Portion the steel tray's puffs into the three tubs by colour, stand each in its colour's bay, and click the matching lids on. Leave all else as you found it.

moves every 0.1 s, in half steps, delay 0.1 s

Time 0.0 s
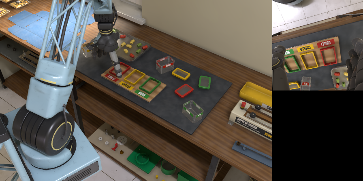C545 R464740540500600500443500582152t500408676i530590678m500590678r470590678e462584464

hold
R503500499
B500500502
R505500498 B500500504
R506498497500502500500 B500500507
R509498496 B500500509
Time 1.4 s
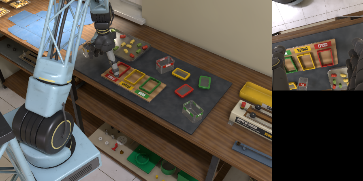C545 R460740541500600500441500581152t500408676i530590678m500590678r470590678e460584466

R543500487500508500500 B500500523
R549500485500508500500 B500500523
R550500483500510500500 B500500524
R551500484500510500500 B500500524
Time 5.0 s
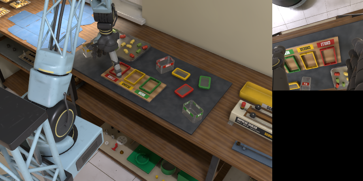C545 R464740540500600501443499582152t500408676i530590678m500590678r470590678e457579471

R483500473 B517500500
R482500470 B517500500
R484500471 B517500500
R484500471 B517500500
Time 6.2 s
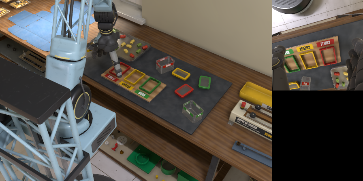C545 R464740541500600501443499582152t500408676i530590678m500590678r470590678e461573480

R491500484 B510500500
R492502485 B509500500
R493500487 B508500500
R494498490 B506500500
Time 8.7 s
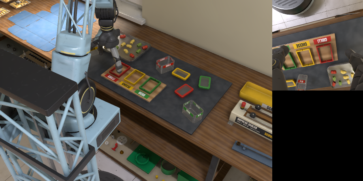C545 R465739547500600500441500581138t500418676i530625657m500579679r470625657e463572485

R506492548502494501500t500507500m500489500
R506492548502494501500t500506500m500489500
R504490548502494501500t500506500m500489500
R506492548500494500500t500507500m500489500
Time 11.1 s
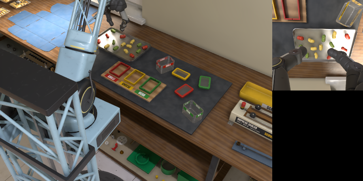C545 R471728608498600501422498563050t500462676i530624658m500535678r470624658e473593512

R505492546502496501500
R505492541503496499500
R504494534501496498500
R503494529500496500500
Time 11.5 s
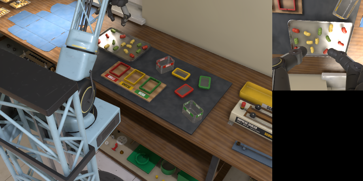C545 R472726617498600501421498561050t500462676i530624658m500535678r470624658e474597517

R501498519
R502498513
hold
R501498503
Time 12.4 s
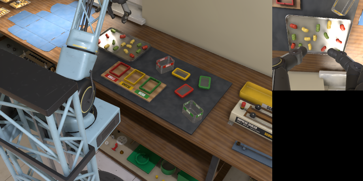C545 R472726620498600501417498556050t500462676i530624658m500535678r470624658e475601519

R516560479499442497500t500505500m500496500
R521574473498436499500t500505500m500496500
R522582471500432500500t500501500m500500501
R525584470501432498500t500506498i500500499m500491498r500500499
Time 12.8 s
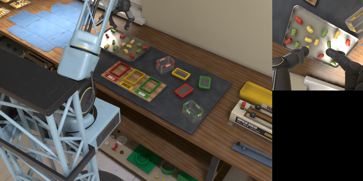C545 R475736617500600500403500524041t500467676i530623658m500531678r470623658e481605521

R522576471501434498500t500501500i500501499m500499500r500501499
R517562477501436498500t500502499m500496499
R515552481501442498500t500508498i500501499m500489497r500501499
R511536488501454498500t500500501i500504497m500500501r500504497
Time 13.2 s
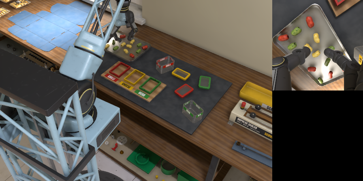C545 R480753611501600500403501475033t500470675i530621660m500526677r470621660e490612522

R507522490501468498500t500504500i500501499m500494499r500501499
R503510495503482499500t500497501i500504496m500507502r500504496
Rt500498501m500505501
R500500500500500500500i500502498r500502498
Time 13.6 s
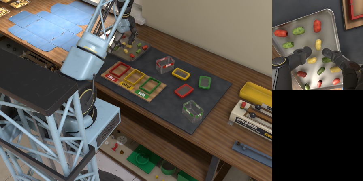C545 R482760609502600501416502446025t500473675i530622659m500522677r470622659e494615522

hold
hold
R500514500500506500500
R497532501500508500500
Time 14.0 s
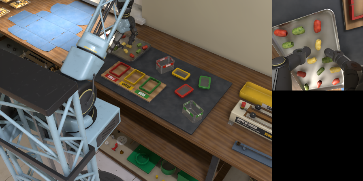C545 R482760609502600501416502445033t500471676i530624657m500527678r470624657e494615522

R497546501500508500500
R500548500500506500500
R501536498
R498522499
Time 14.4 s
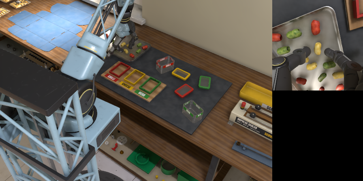C545 R482768609502600501413502450033t500471676i530624657m500527678r470624657e494620526

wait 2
Rm500501501
R501504498t500502500m500500501
Rt500505500m500497501
hold
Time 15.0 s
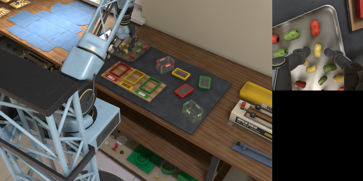C545 R482770609502600501413502450032t500471676i530624657m500526677r470624657e494621527

R500504500t500505500m500496501
Rt500505500m500496500
Rt500505500m500495500
Rt500505500
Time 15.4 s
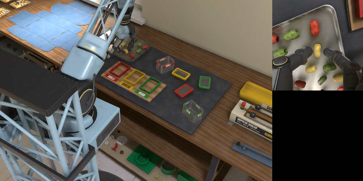C545 R482770609501600501413502450024t500476676i530624657m500524678r470624657e494621527

Rt500505500m500496500
Rt500505500m500496500
Rt500505500m500496501
Rt500502499m500499499
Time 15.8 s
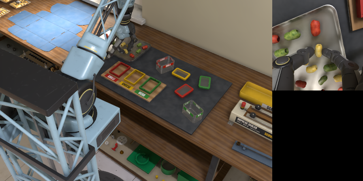C545 R482770609502600501413502450016t500480676i530624657m500520678r470624657e494621527

Ri500497503m500498499r500497503
R501504498i500495505r500495505
R501498498i500494505r500494505
R501490498i500497502r500497502
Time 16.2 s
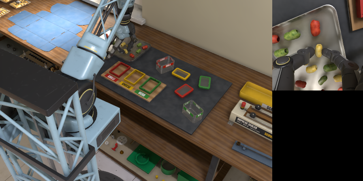C545 R482770609502600501413502450015t500481676i530623659m500519678r470623659e494621527

R500470500
R498450499
R488430501
R474420502499500502500
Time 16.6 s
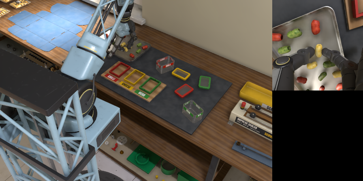C545 R482765609502600501413502450015t500481676i530615665m500519678r470615665e494617524

R440428502
R407446505498500504500
R384472506
R379492506
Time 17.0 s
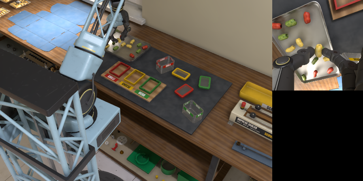C545 R470750609501600501413501450015t500481676i530614666m500519678r470614666e488609521

R384500504496498503500
R395502505
R417506503
R434510501501500503500
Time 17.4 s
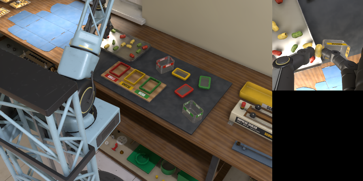C545 R449749610499600499414499450015t500481676i530614666m500519678r470614666e477609525

R459510501
R479512500499500502500
hold
hold
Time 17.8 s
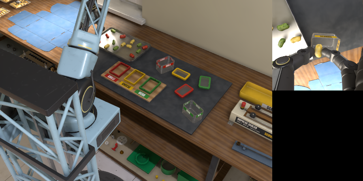C545 R437752610498600499414498450015t500481676i530614666m500519678r470614666e472610528

hold
R500500500
hold
hold
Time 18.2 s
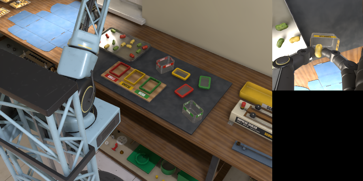C545 R436752610498600499414498450015t500481676i530614666m500519678r470614666e472610528

R500500500
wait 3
R502506501
R501514503
R501516503
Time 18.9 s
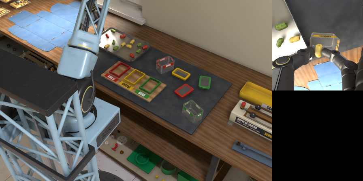C545 R436753611498600499414498450015t500481676i530614666m500519678r470614666e472611529

R499510502t500501500i500505496r500505496
R500504500t500501500i500502499m500499500r500502499
R500502500t500499500i500501500m500501500r500501500
hold
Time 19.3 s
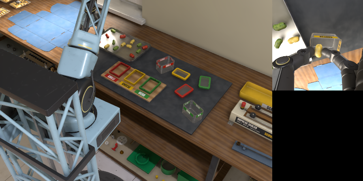C545 R436755611498600499414498450016t500481676i530615665m500520678r470615665e472612530

Rt500499500i500499501m500501500r500499501
Rt500498500m500502500
Rt500496500m500503500
Rt500494500i500504497m500504500r500504497
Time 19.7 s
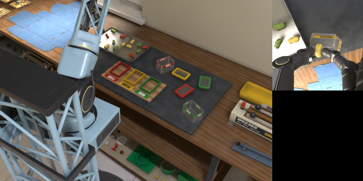C545 R436755611498600499414498450018t500480676i530614666m500521678r470614666e472612530

Ri500507494m500502500r500507494
Ri500508494m500501500r500508494
R500498500t500498500m500501500
R502490501t500496500i500505495m500503500r500505495
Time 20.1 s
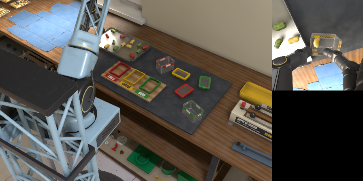C545 R436755611498600499414498450026t500474676i530619662m500524678r470619662e472612530

R505482503500504500500i500504496r500504496
R516476508500520500500
R526476516500538500500t500499500
R538482522500552500500
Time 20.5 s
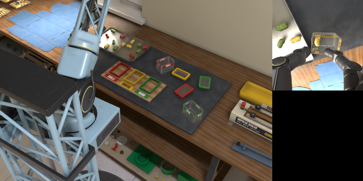C545 R437752612498600499411498455032t500471676i530624657m500527678r470624657e472611529

R546490524501560498500
R548502528501566498500
R546512529501568498500
R540526523499568497500
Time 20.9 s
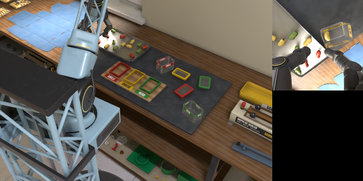C545 R446750617498600500400498495033t500471676i530624657m500527678r470624657e470610529

R530534516499568497500
R518534509501564498500
R507532504501558498500
R502524501501544498500
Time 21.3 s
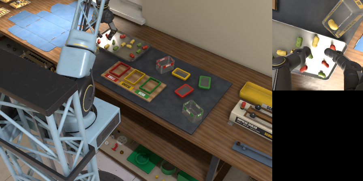C545 R453756621499600500410499543033t500471676i530624657m500527678r470624657e466614533

R500516500500532500500
R502506501500516500500
hold
hold
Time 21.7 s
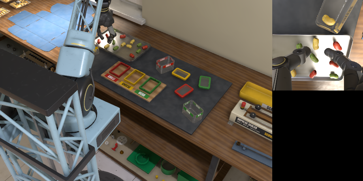C545 R453760621500600500424500565033t500471676i530624657m500527678r470624657e463616534

R501498498500500500500
R501502498
R499516497499498497500
R499532497499494497500
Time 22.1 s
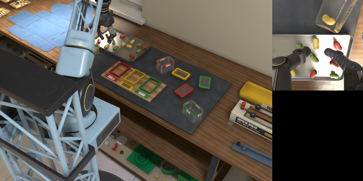C545 R453760621500600500424500565033t500471676i530624657m500527678r470624657e463616534

R499544497499494497500
R499548497498496499500
R498536499
R498522499
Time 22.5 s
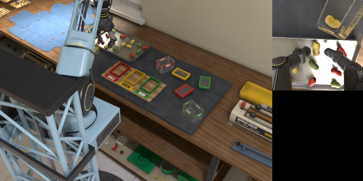C545 R453769621501600499422502562033t500471676i530624657m500527678r470624657e462621538

hold
hold
Rm500501501
hold
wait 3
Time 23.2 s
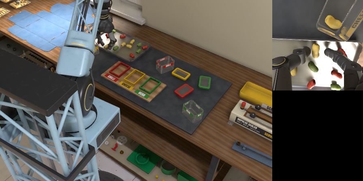C545 R453770621501600499421501562032t500471676i530624657m500527677r470624657e462622538

hold
hold
Rt500499500m500502502
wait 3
Rt500504500m500497500
Rt500505500m500495500
R501504498t500505500
Rt500505500m500495500
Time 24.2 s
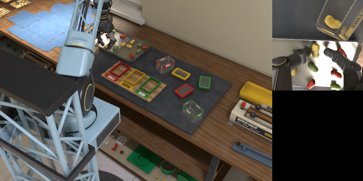C545 R453770621501600499421501562028t500473676i530624657m500524678r470624657e462622538

R501504498t500505500m500495500
Rt500505500
Rt500505500m500496500
Rt500505500m500496500
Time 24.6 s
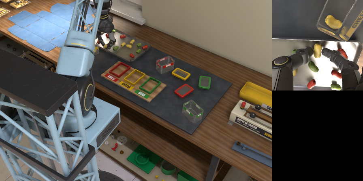C545 R453770621501600499421502562018t500478676i530624657m500519678r470624657e462622538

Rt500505500m500496500
Rt500502499i500499501m500498499r500499501
R498502499i500496503r500496503
R498498499i500496504r500496504
R500486500i500496504r500496504
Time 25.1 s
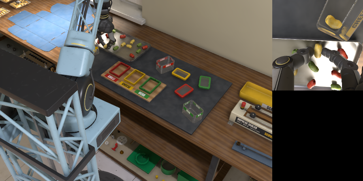C545 R453770621502600499421502562016t500480676i530624657m500519678r470624657e462622539

R500470500i500496503r500496503
R499452497500490500500i500496503r500496503
R496438495500472500500
R482430491502456501500
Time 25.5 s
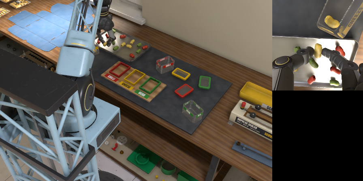C545 R453765621502600499420502560016t500480676i530618662m500519678r470618662e462618536

R464430478501446503500
R442444464499438502500
R428466457499434502500i500499501r500499501
R422490454498432504500
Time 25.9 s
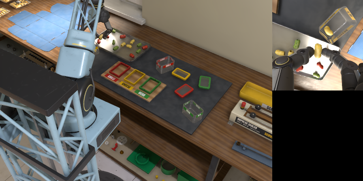C545 R446751616501600500403501526016t500480676i530617663m500519678r470617663e464609529

R428504457498432504500
R439514465500436504500
R455520474500440504500
R473524483499450502500
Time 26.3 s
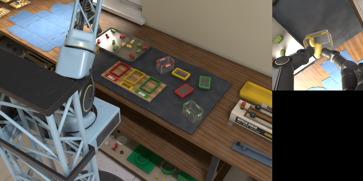C545 R431751608499600500403499477016t500480676i530617664m500519678r470617664e464606527

R488520493499464502500
R495512497499478502500
R501504498
hold
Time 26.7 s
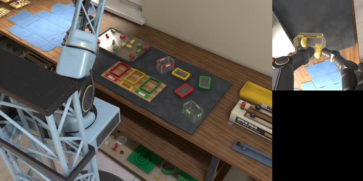C545 R427755605498600499413498451016t500480676i530617664m500519678r470617664e467609529

R498500499500500500500
hold
R500500500t500501500m500499500
Rt500501500m500499500
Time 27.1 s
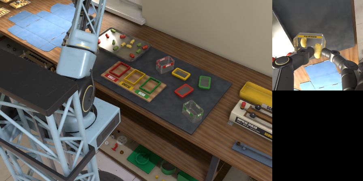C545 R427755605498600499414498450016t500480676i530617664m500519678r470617664e467609529

Rt500499500m500501500
hold
Rt500498500m500502500
Rt500498500
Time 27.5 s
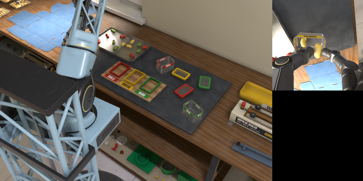C545 R427755605498600499414498450018t500479676i530617664m500520678r470617664e467609529

Rt500495500m500504500
Rt500495500i500504497r500504497
Ri500506495m500503500r500506495
Ri500506495r500506495
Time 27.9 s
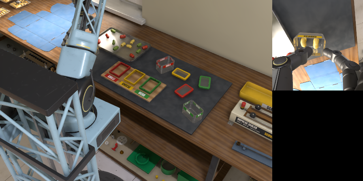C545 R427755605498600499414498450025t500475676i530618662m500523678r470618662e467609529

R506492501i500505496r500505496
R517476507
R539470516500508500500
R564474525500520500500
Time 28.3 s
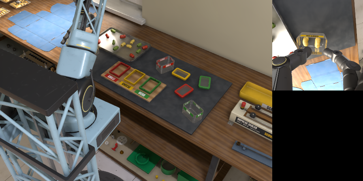C545 R429752606498600499413498450028t500473676i530624657m500524678r470625657e468608528

R588486535500530500500
R606494543501538498500
R620498546499544497500
R622500547499548497500
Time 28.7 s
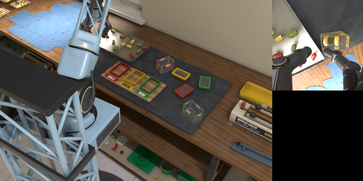C545 R448749614499600500404499472028t500473676i530624657m500524678r470625657e474609527

R622502547502548496500
R620500548502550496500
R616504546502550496500
R608512544499548497500
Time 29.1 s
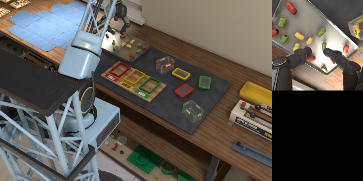C545 R470749623500600500400500503028t500473676i530624657m500524678r470624657e480615529

R588526535499544497500
R561540526500540496500
R535544514502534496500
R514536508502526496500
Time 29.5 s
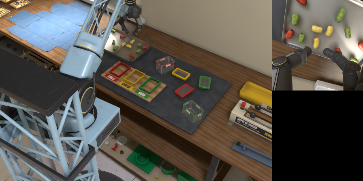C545 R490756631501600499408501538028t500473676i530624657m500524678r470624657e484625534

R504524500501516498500
hold
hold
R500498500
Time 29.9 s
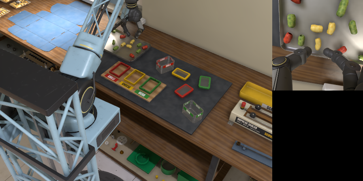C545 R491760632502600499412502547028t500473676i530624657m500524678r470624657e483628536

hold
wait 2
R501498498
hold
hold
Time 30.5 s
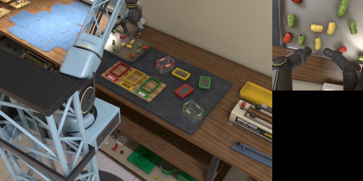C545 R491760632502600499412502547028t500473676i530624657m500524678r470624657e483628536

R500500500
hold
R500502500
R498516499500504500500
R498534499500506500500
R498546499
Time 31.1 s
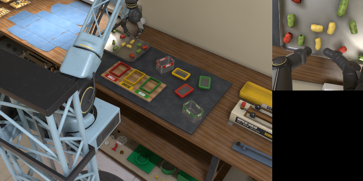C545 R491761632502600499412502548028t500473676i530624657m500524678r470624657e483629536

R498546499500504500500
R498536499
R499520502
R500508500
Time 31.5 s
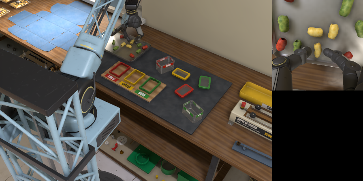C545 R491770632502600499414502551028t500473676i530624657m500524678r470624657e483634539

hold
Rm500501501
hold
Rm500502501
R501504498
Rt500502500m500500501
Rt500505500m500496501
R500502500
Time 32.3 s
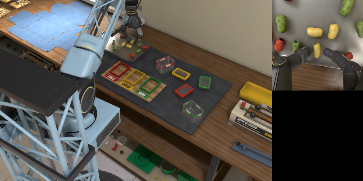C545 R491770632501600499414502551027t500474676i530624657m500524678r470624657e483634539

Rt500505500m500496500
R501504498t500505500m500495500
Rt500505500m500495500
Rt500505500m500495500
